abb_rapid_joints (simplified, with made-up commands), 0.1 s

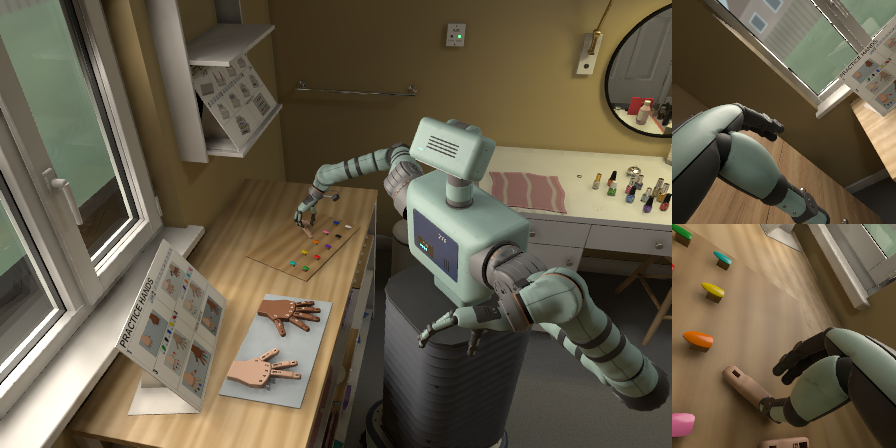R joints -50 59 35 91 118 -48 -34, 183 -647 833, 0 0 -100, 100 -3 0, 26, tips 13 20 104, 18 59 105, 4 58 105. L joints -3 83 61 123 131 -89 37, 354 363 1250, 38 -18 -91, -82 38 -42, 81, tips 13 10 103, 18 -89 104, 3 -90 105. Torso joints 254. Base. Camera 783 802 1930, -37 -73 -58, -88 47 -3
T_ROB_R: MoveAbsJ [-49.9,59.4,34.6,90.7,118.0,-47.5,-34.3], v10, fine, tool0;
T_ROB_R: g_MoveTo 25.5;
T_ROB_R: Set_thumb [12.6,20.3,104.3];
T_ROB_R: Set_index [17.9,58.5,105.5];
T_ROB_R: Set_middle [3.8,58.4,105.0];
T_ROB_L: MoveAbsJ [-3.3,82.9,61.1,122.9,130.7,-89.4,36.5], v10, fine, tool0;
T_ROB_L: g_MoveTo 80.6;
T_ROB_L: Set_thumb [12.8,10.4,103.3];
T_ROB_L: Set_index [17.8,-89.1,104.2];
T_ROB_L: Set_middle [3.4,-89.5,105.2];
Set_torso [253.7];
Set_base [0.0,0.0,0.0];

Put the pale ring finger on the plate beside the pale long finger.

T_ROB_R: MoveAbsJ [-47.3,58.5,32.0,89.0,117.0,-46.9,-35.1], v150, fine, tool0;
T_ROB_R: g_MoveTo 28.6;
T_ROB_R: Set_thumb [12.7,18.6,104.3];
T_ROB_R: Set_index [17.9,60.1,105.5];
T_ROB_R: Set_middle [3.8,60.6,105.0];
T_ROB_L: Set_thumb [12.7,10.3,103.3];
T_ROB_L: Set_index [17.8,-89.1,104.3];
